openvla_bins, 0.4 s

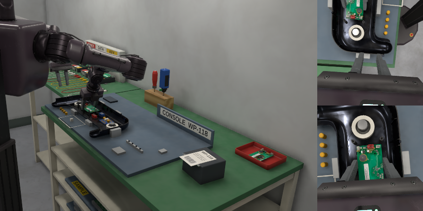R -371 5 1768, -29 73 62, 80 -17 57, 60. L -522 -121 1827, 16 98 6, -80 17 -57, 30. Base. Camera 664, 4 -94 -34

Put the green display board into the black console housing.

127 131 129 129 127 126 128 128 128 128 128 128 128 71 128 128 128
